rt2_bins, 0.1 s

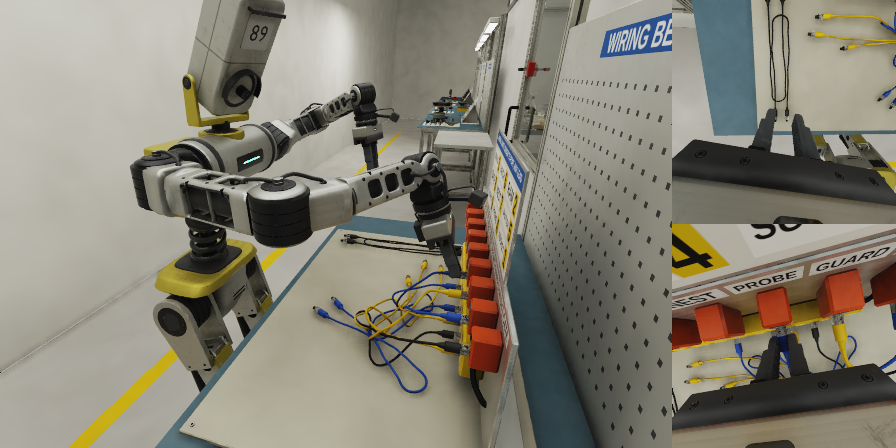R 587 -79 171, 40 0 -92, 0 -100 0, 13. L 329 339 262, 19 -4 -98, -21 -98 0, 24. Base. Camera 553 -764 530, -27 88 -38, 95 30 0

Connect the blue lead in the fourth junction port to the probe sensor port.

0 128 128 128 128 128 127 227 128 128 128 128 128 128 199 128 128 128
